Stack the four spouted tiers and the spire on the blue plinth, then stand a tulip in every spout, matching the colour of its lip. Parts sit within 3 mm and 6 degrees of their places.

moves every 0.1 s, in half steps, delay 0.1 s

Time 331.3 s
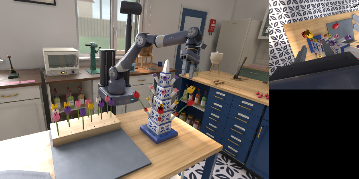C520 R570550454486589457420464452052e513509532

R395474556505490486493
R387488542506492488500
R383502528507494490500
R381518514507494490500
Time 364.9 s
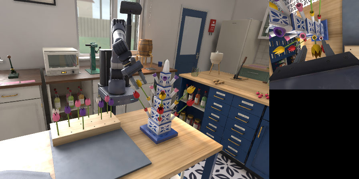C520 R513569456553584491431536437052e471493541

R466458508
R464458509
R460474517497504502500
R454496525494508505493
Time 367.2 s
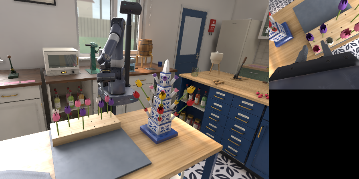C520 R463591474519580443405500469045e468488569

hold
R499514498
R499530496
R499544498
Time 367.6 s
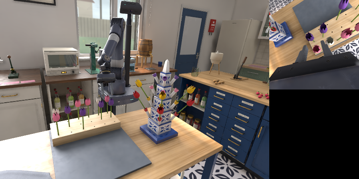C520 R463593474519580443405500469045e468488568

R500550500
R498544501
R498530501
R500514500
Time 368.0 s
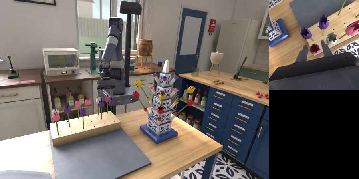C520 R463603474519580443405500469045e465489558

R500504500
hold
R500500500500500500483
R500500500
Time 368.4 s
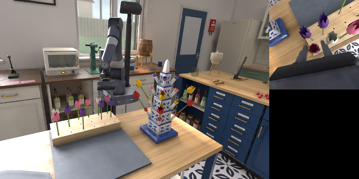C520 R463604474519580443405500469045e465489556

hold
hold
hold
hold
R500480500
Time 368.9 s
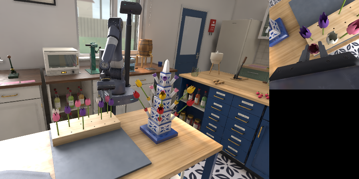C520 R463604474519580443405500469029e465489556

R500456500
R502436499
R506424498498500501500
R528424497499498506500
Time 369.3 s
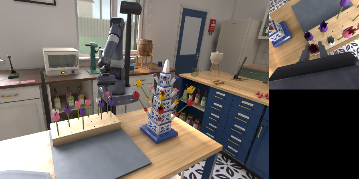C520 R464594474519580443405500469029e467488565

R554428495503498510500
R577432492505496514500
R590436493505496516500
R597438492505496516500
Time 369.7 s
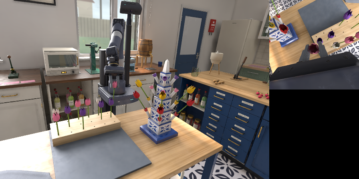C520 R477578473513583445406492467029e468489578

R598438491505496516500
R600440493506496515500
R598442494508496514500
R598440494508496514500
